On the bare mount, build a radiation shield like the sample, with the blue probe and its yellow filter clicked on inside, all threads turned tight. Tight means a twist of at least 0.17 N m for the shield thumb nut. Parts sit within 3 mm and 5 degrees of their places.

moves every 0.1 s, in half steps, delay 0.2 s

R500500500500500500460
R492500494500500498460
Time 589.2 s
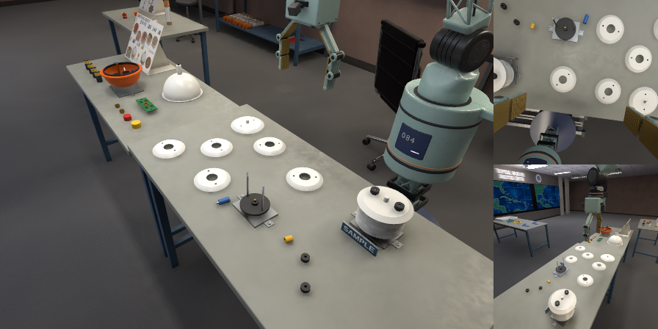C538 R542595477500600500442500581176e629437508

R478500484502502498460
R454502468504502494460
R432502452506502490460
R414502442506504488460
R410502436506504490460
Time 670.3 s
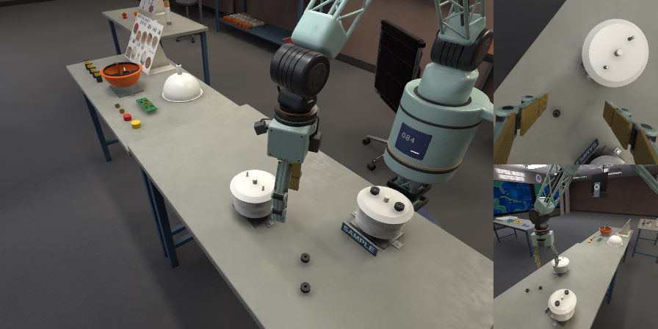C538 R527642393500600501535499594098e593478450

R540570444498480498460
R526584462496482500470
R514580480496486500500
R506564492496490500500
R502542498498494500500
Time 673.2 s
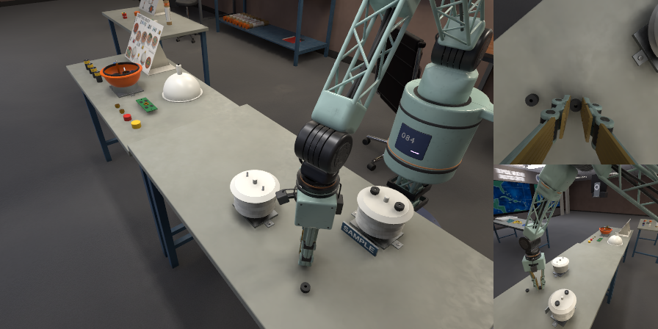C538 R537669379500600500516500599023e590495433

R492400512
R484402522502496498500
R472412538502494498500
R462424554502494498500
R450446568502494498500
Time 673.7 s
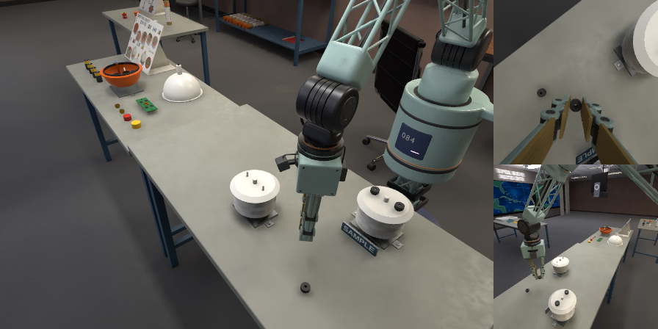C538 R534647383500600499513501599023e596481444

R442468578502494500500
R438488584502496500500
R440496588502496500500
R440502584502496500500
R444502578502496502500
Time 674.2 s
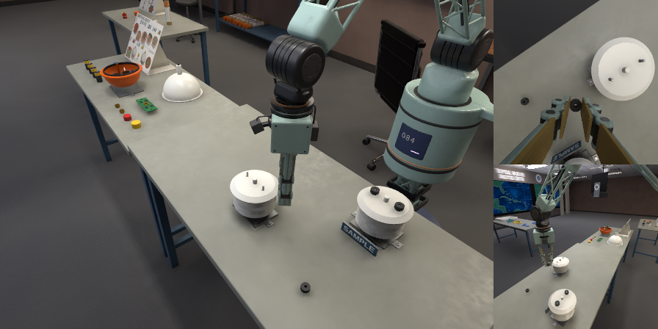C538 R518638406501600499507501600023e590476458

R456500560
R472500542502498502500
R488500520
hold
hold
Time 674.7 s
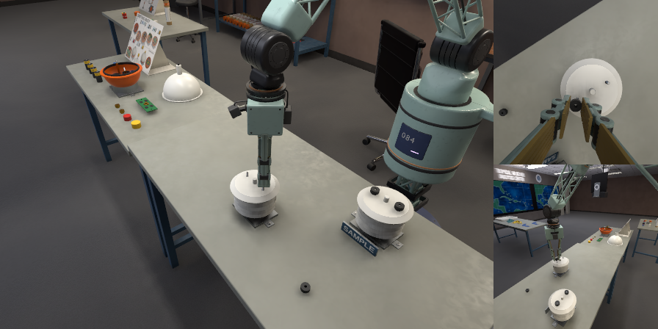C538 R510639418501600499506501600023e584476466

R500500498
R500502500
R500510500
R500516500
R500518500
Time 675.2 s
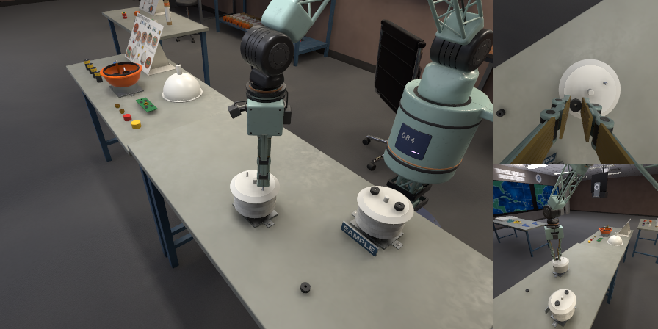C538 R510640418500600500506500600023e584476465

R500516500
R500514500
R500514500
R500510500
R500508500
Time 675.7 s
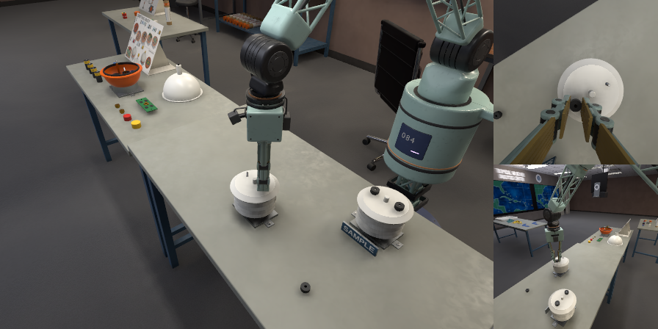C538 R510643418500600500506500600023e583478464

hold
hold
R500502500500534500500
R500502500500568500500
R500502500500584500500
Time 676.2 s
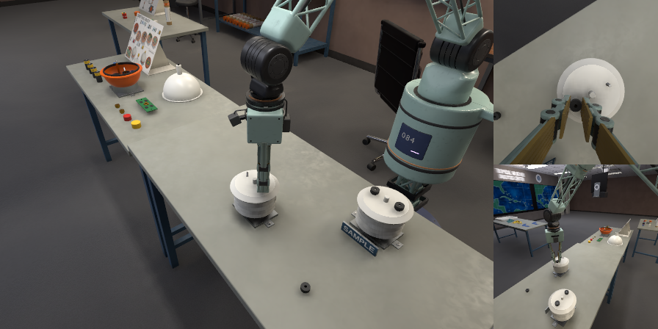C538 R510644418500600500514500599023e582479464

R500502500500586500500
R500502498500584500510
R500502498500558500505
hold
hold
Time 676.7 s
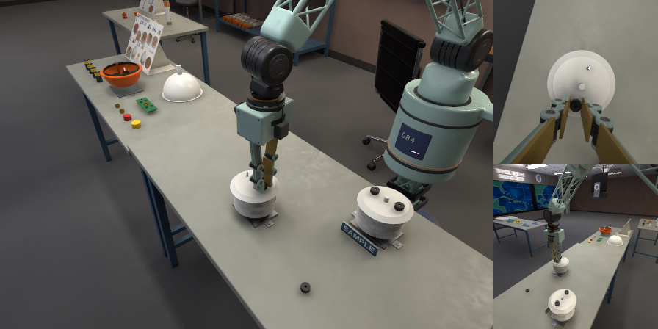C538 R510644418500600500574500567024e582479464

R500500502
R496500514500500500500
R490502526
R484502518
R484500498
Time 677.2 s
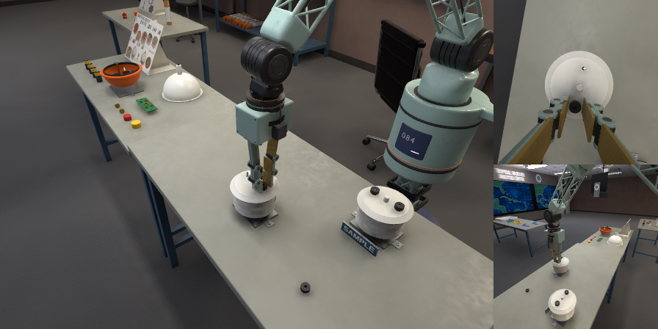C538 R508645420500600499576500565028e582479465

R502500472
R530500454
R536500462
R526500490
R498498526
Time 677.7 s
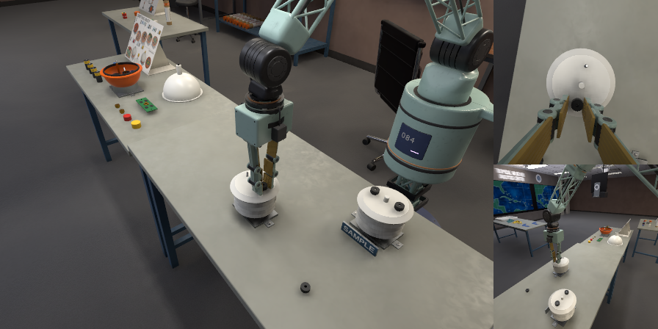C538 R512645414500600500575500566028e583479462

R472498544
R464500534
R472500508
R500498474
R530500456
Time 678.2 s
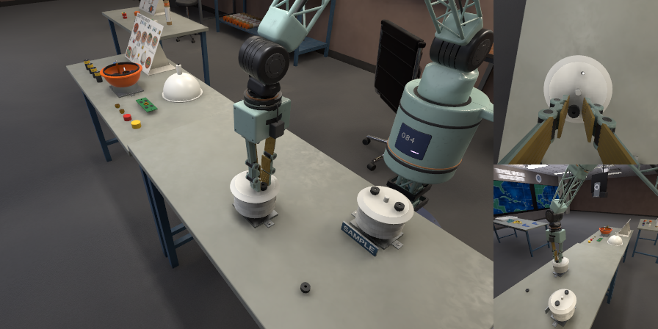C538 R507645420500600499576500565028e581479466

R536500464
R526500490
R498500524
R472500544
R464500536
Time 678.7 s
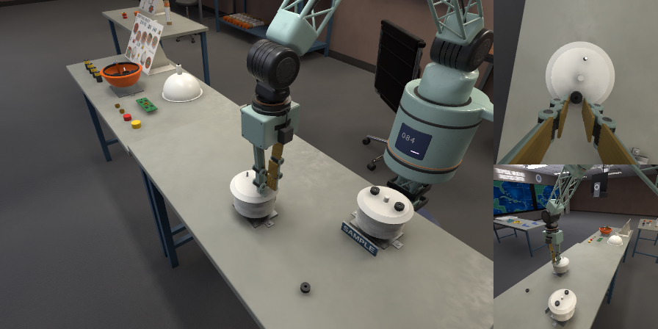C538 R512645416499600500575501566029e584478463

R472500510
R502500474
R528500454
R536500462
R526500490
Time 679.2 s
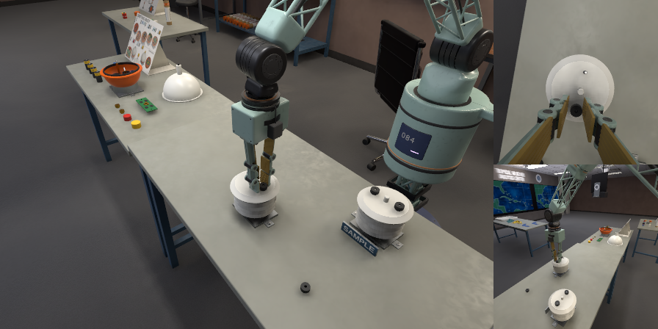C538 R510645417501600500576499566029e582480463

R498500526
R472500546
R462500536
R472500508
R502500474
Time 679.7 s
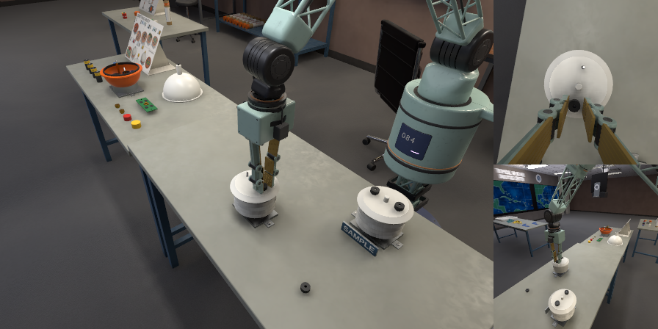C538 R508645420500600499575500566028e581479466

R530500456
R536500464
R526500490
R498500524
R472500544
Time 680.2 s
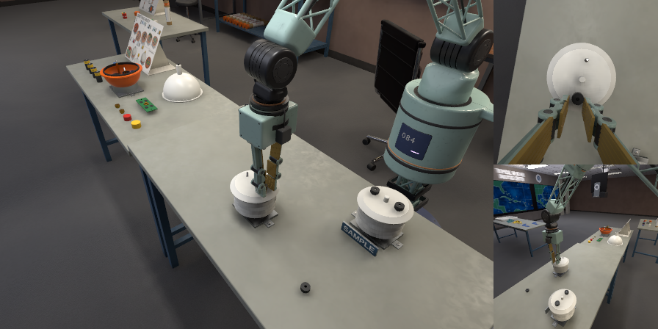C538 R513645415500600500576500566028e584478462

R462500536
R472500510
R500500474
R530500454
R536500462
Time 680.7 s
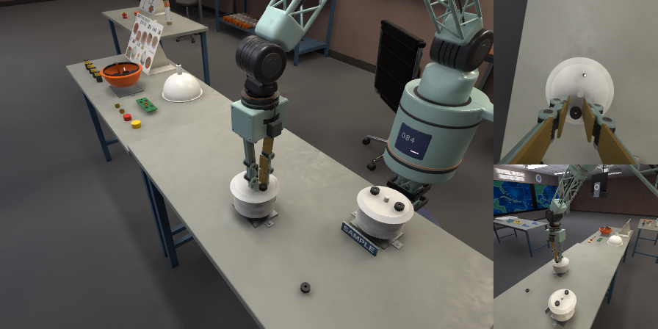C538 R509645418501600500576499566029e581480465

R526500490
R498500526
R472500546
R462500536
R472500508
